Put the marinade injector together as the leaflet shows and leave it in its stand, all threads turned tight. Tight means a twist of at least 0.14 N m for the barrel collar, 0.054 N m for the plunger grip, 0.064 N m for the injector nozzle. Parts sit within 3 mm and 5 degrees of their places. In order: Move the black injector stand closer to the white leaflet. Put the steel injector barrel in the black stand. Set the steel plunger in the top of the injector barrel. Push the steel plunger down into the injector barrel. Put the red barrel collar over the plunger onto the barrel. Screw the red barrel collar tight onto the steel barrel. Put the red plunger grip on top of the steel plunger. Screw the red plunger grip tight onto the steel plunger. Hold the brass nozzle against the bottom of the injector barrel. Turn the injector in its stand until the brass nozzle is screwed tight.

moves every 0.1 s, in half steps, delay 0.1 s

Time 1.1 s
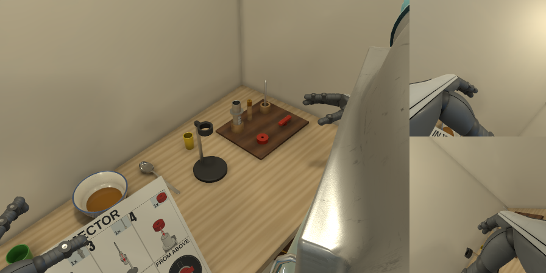C541 R554641428400500495495513599096t515488623i521606624m504606625e610573415 L434602325550505587586512450096t515512623i521394624m504394625e488624232

hold
R498502500
R489504494498498500500
R473510488496494501500
R454516480492492501500
R435520473490488503500
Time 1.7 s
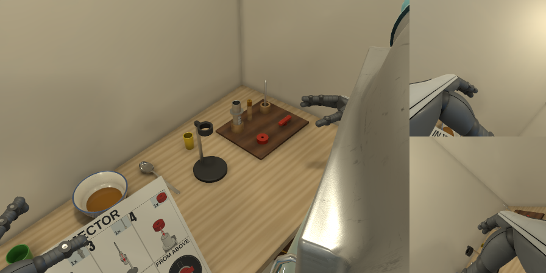C541 R550643426400499492492516598096t515488623i521606624m504606625e609575415 L434602325550505587586512450096t515512623i521394624m504394625e488624232

R416520464490482503500e504528486
R401518458490478501500e502536484
R390512451492476501500e496540483
R378504447494472501500e490546483
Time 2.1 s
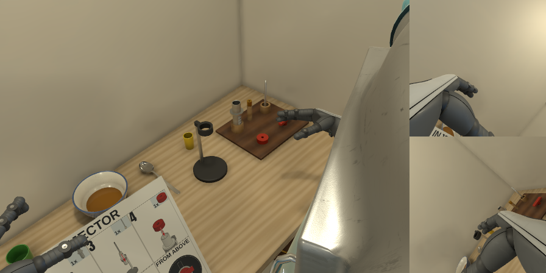C541 R532647418402496480480523595096t515488623i521606624m504606625e609583411 L434602325550505587586512450096t515512623i521394624m504394625e488624232

R370494444498468500500e489548480
R370484446504468499500e485550480
R372474450510468497500e479552477
R376466459515470494500e475552476
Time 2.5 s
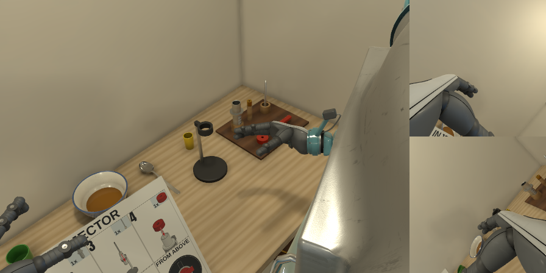C541 R505645406409496459459522588096t515488623i521606624m504606625e606594407 L434602325550505587586512450096t515512623i521394624m504394625e488624232

R385462468519474493500e471552476
R396458480523480491500e467550477
R408456494528486488500e463548477
R421456505528490486500
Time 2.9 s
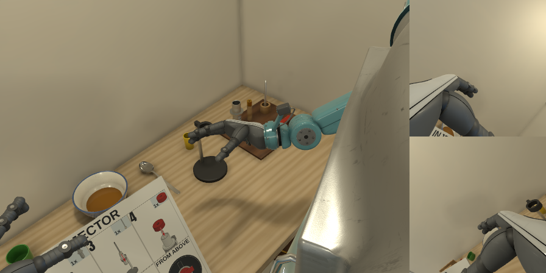C541 R481637399417508444445513583096t515488623i521606624m504606625e599605402 L434602325550505587586512450096t515512623i521394624m504394625e488624232

R435460515526494485500e461540477
R446464525522500485500e461534478
R457468533520504487500e461532478
R469470532518506486500e465528479
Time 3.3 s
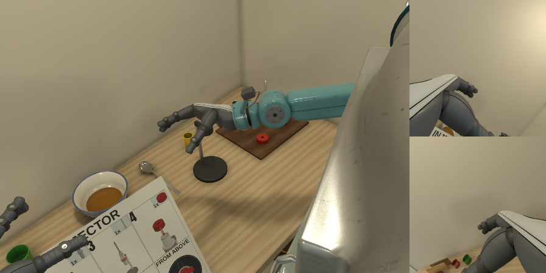C541 R468630403421526445444504583096t515488623i521606624m504606625e590612397 L434602325550505587586512450096t515512623i521394624m504394625e488624232

R480474532514508488500e470522482
R486480528510508489500e474518486
R491488521507506491500e479514489
R494490515505504495500e485508492
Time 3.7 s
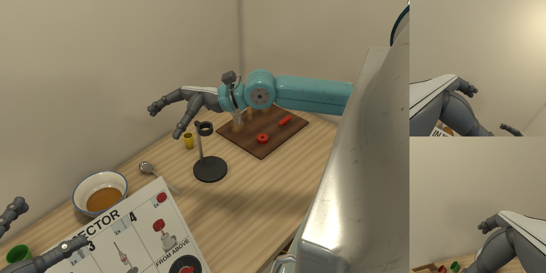C541 R464625410421538452448501585096t515488623i521606624m504606625e585616395 L434603325550505587586512450096t515512623i521394624m504394625e488624232

R497494508503502496500
hold
R500500500
hold
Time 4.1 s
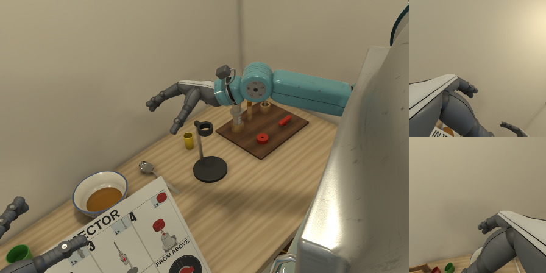C541 R464624411422541453449500586096t515488623i521606624m504606625e583617394 L434602325550505587586512450096t515512623i521394624m504394625e488624232

hold
B500498497
B499492486
B498483469
B497474453
B496468442
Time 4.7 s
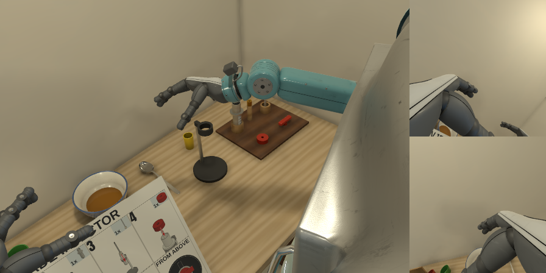C541 R473624420419541458455500589096t515488623i521606624m504606625e595617396 L438603335555504583582512445096t515512623i521394624m504394625e487624243

B495466438
B495467439
B496471447
B497478460
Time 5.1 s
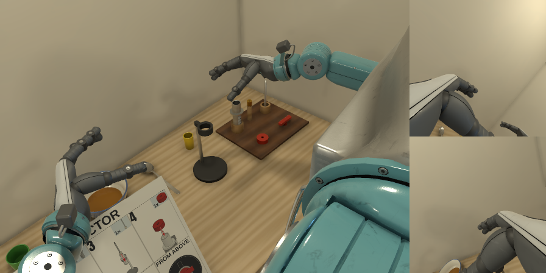C541 R507625444412541474472500596096t515488623i521606624m504606625e621617397 L457602367570505571571512430096t515512623i521394624m504394625e486624266

B499488477
hold
hold
hold
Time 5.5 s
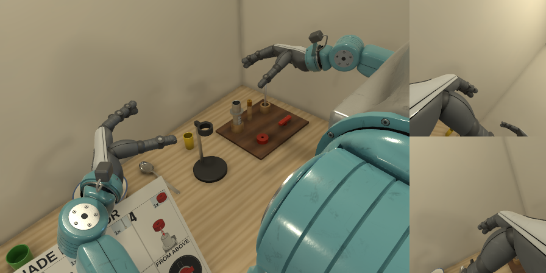C541 R518625450411541479477500597096t515488623i521606624m504606625e627617397 L463602376574505567566512426096t515512623i521394624m504394625e487624271

hold
hold
hold
hold
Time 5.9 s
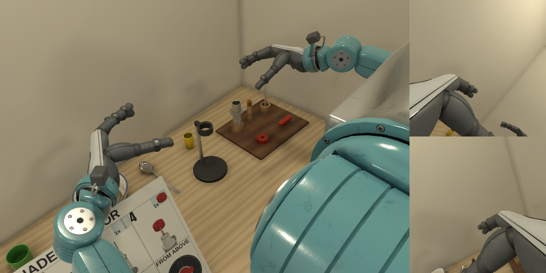C541 R518625449411541479477500597096t515488623i521606624m504606625e626617397 L463602376574505567567512426096t515512623i521394624m504394625e487624271

hold
hold
hold
hold
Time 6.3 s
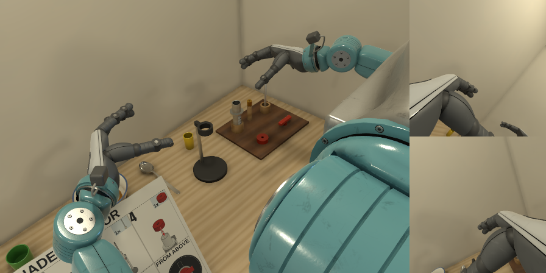C541 R517625449411541479477500597096t515488623i521606624m504606625e627617397 L463602376574505567567512426096t515512623i521394624m504394625e487624271

R500504500
R500508500e497512496 Le496508499
R500514500e495520495 L500498500e494512499
R500518500e495524495 Le492516499
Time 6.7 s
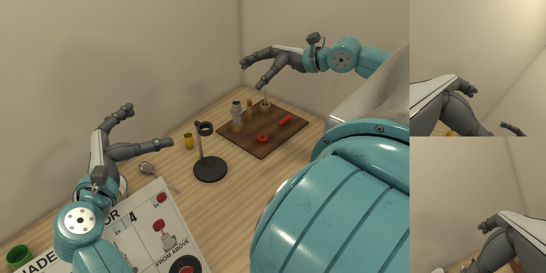C541 R517626449411541479477500597096t515488623i521606624m504606625e626619396 L463603376574505567567512426096t515512623i521394624m504394625e486625271

R500520500e497526496 Le490518500
R500526500e497530496 Le487522498
R500530500e497534496 Le486524498
R500534500e497536496 Le484526501
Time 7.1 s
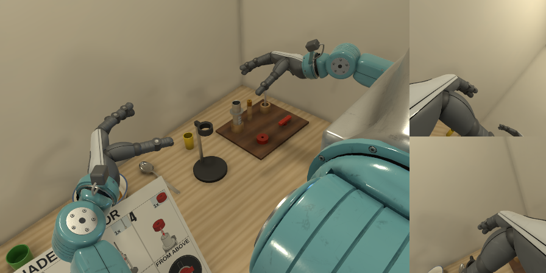C541 R517631449411541479477500597096t515488623i521606624m504606625e625625395 L463602376574505567567512426096t515512623i521394624m504394625e484629271

R500536500e497540496 Le482530501
R500538500e498542498 L500498500e480532501
R500542500e498544498 Le478532504
R500544500e497546496 Le478532504
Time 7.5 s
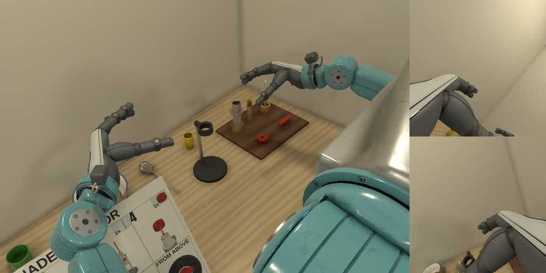C541 R517639449411541479477500597096t515488623i521606624m504606625e625634395 L463602376574505567567512426096t515512623i521394624m504394625e480636271

R500544500e497546496 Le479532506
R500544500e497546496 Le477532506
R500546500e497546496 Le477532508
R500546500e497546496 Le477532508
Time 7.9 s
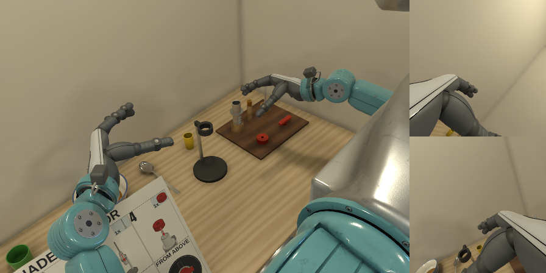C541 R517648449411541479477500597096t515488623i521606624m504606625e624643394 L463602376574505567567512426096t515512623i521394624m504394625e475643272

R500546500e498544498 Le475530508
R500544500e498544498 Le475530510
R500542500e498544498 Le476530512
R500540500e498544498 Le476528512
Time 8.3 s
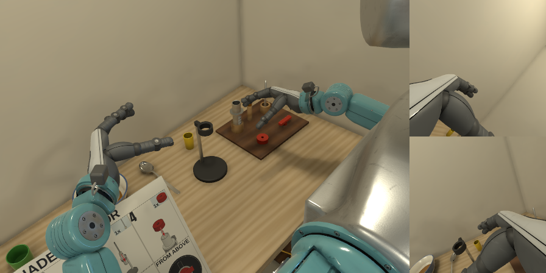C541 R517658449411541479477500597096t515488623i521606624m504606625e624653393 L463602376574505567567512426096t515512623i521394624m504394625e470649274

R500538500e498544498 Le476528512
R500534500e496544499 Le476528512
R500532500e496540499 Le478524512
R498528500e498532500 L500500500e482520511
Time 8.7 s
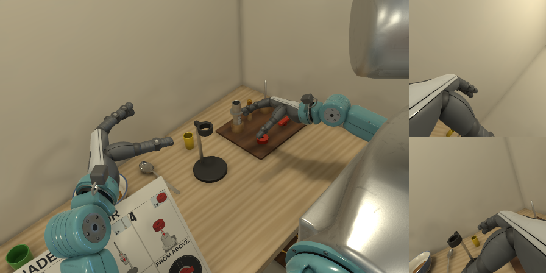C541 R517666449411541479477500597096t515488623i521606624m504606625e623662393 L463602376574505567567512426096t515512623i521394624m504394625e464655277

R500522500e498526500 L500502500e485516509
R500518500e498522498 Le489512506
R500516500e498516498
R500510500e498512498
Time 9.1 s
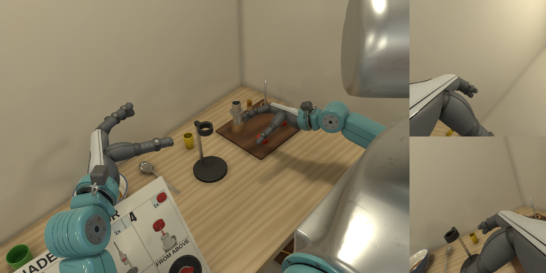C541 R517670449411541479477500597096t515488623i521606624m504606625e623667393 L463602376574505567567512426096t515512623i521394624m504394625e462657279

R500506500
hold
hold
hold
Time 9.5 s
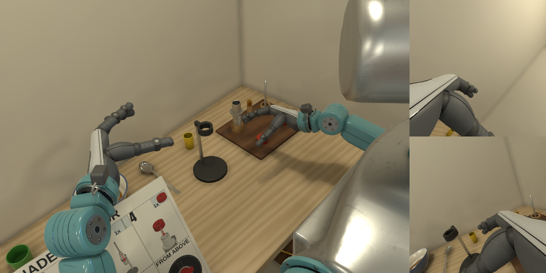C541 R517671449411541479477500597096t515488623i521606624m504606625e623667393 L463602375574505567567512426096t515512623i521394624m504394625e461658279

E502500
E518497
E548491
E582485
E609480
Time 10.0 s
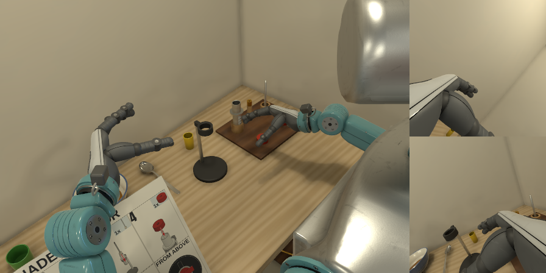C541 R517671449411541479477500597096t515488623i521606624m504606625e623667393 L463602376574505567567512426096t515512623i521394624m504394625e461658279

E619478
E611479
E586484
hold
